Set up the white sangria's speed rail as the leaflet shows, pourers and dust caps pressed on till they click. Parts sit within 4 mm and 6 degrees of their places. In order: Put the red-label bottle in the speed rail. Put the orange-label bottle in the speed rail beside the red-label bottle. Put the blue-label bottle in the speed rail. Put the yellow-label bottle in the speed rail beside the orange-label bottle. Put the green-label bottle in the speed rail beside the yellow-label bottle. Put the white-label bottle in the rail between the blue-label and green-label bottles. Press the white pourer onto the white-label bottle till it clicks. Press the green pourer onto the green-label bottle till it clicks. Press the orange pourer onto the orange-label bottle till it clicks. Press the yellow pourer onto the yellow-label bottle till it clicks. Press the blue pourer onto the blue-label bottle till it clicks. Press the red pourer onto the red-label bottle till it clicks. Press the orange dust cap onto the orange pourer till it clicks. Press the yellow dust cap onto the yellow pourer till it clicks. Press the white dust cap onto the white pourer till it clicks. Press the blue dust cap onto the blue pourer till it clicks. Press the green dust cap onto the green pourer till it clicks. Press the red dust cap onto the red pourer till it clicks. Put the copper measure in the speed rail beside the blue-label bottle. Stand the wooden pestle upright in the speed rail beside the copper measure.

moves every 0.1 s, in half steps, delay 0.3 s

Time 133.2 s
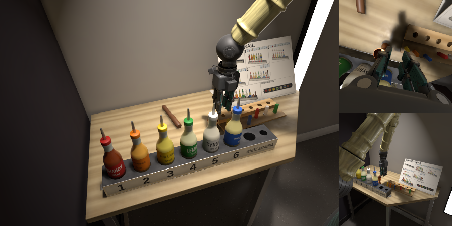C538 R543623412499600500596501529028e613470383

R544526512e524514513
R525514504e509506505
R514508500e500502500
Re498500500
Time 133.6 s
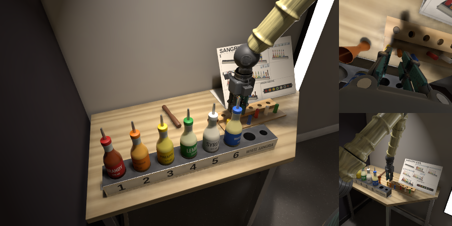C538 R560633418499600500596501529028e621475388

hold
hold
hold
hold
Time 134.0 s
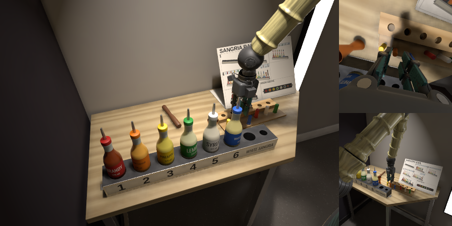C538 R563634418500600500596500529028e623476389

hold
R498524502
R496550503500500500496
R496556501
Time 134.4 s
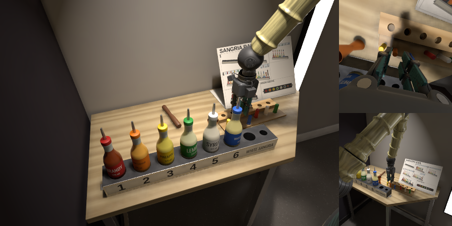C538 R563634418500600500596500529028e623476389

R500544498
R502524498500500500500
hold
hold
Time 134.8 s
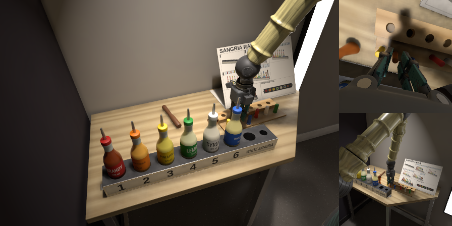C538 R562644418500600500596500529024e616480393

R500500500500500500476
hold
hold
hold
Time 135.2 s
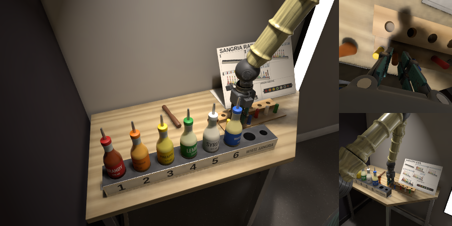C538 R562646418500600500596500529024e614482394

hold
hold
R498472498
R497440496e541468476
R491414493e552458466
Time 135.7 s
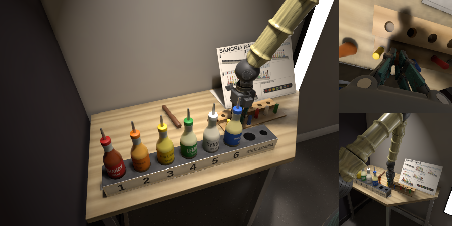C538 R562646418500600500596500529010e614482394

R480404489e547454461
R463404483e530454459
R447412474e510460460
R434424465e487466466
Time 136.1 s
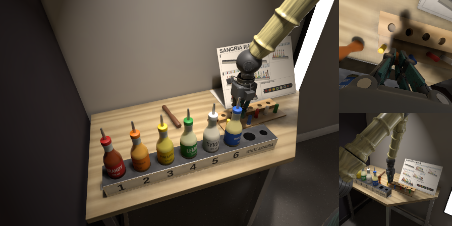C538 R561635418500600500596500529010e621476389

R423436461e469470470
R415448458e458476474
R412456455e452482477
R412458453e450484477
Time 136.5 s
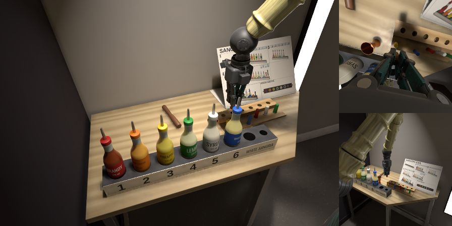C538 R551615412500600500596500529010e623466380

R412460451e448484477
R414462450e448486476
R414462450e448488476
R413462448e449490473
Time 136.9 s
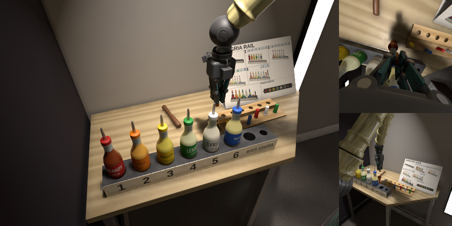C538 R534606404501600500596499529010e612461374

R415462448e449490473
R415464448e449492473
R415464446e447494472
R415464444e447496472
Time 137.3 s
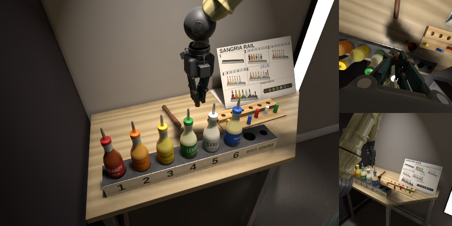C538 R512596391500600500596500529010e600458368

R415464444e447496470
R415466446e445498470
R415468446e445502470
R417472446e445504470
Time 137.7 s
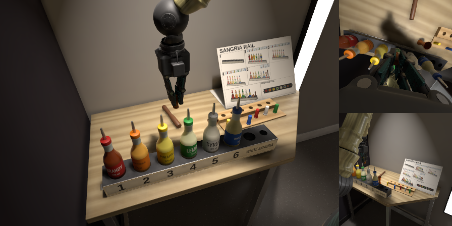C538 R496589381500600500596500529010e588456361

R421476447e447508472
R437486459e456508478
R457496472e468508487
R478502487e483506494
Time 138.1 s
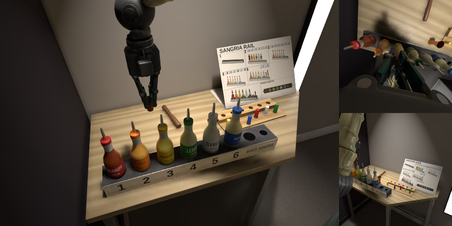C538 R474581367501600500596500529010e575457354

R491506495e492504499
Re498502500
hold
hold
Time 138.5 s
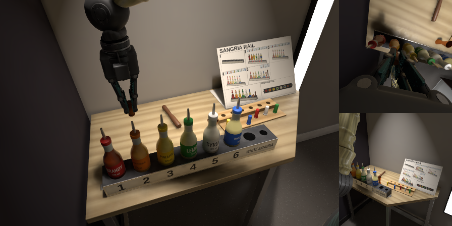C538 R464579360500600500596500529010e567458350

hold
hold
R502508488
R505514479502500500500
R504518483
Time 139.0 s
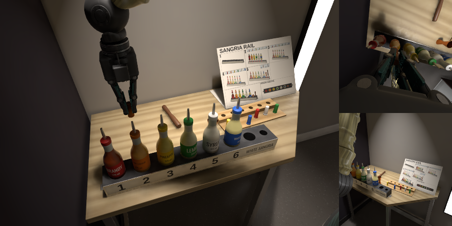C538 R464580360500600500596500529010e567459350

R501520494
R500530500
R500536502
R500538500e486516512
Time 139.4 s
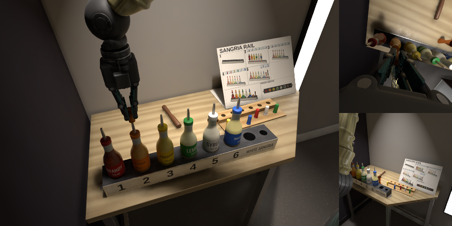C538 R464583357500600501596500529010e565458348

R500536498
R500530500
R500520500
R500510498
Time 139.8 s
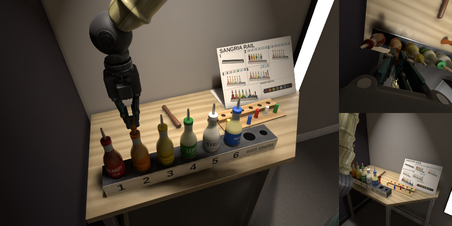C538 R464591357500600500596500529010e562461349

hold
R502504500
R502500500
R500498498
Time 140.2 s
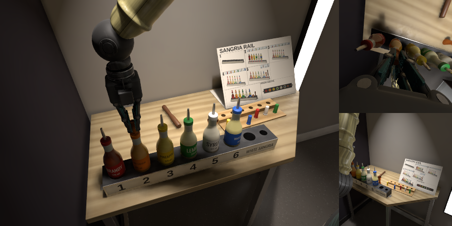C538 R464594357500600500596500529010e560462350

R500496498
R500496500
hold
hold
R500494500500500500522
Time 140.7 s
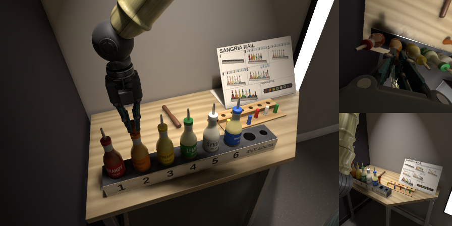C538 R464594357500600500596500529010e560462350

hold
R500492498
R500490498500500500508
R500472500
R502450502
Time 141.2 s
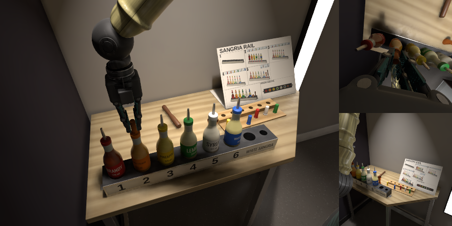C538 R464593357500600500596500529027e561462350

R520430511e544472497
R538428525e562470507
R561456539e569476518
R578492551e569486528
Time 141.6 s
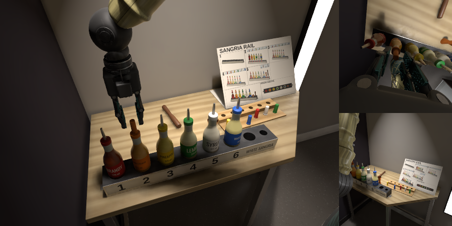C538 R464588357500600500596500529035e564460349

R583514556e565494531
R581526555e557498532
R579534555e551502533
R579538553e549504531
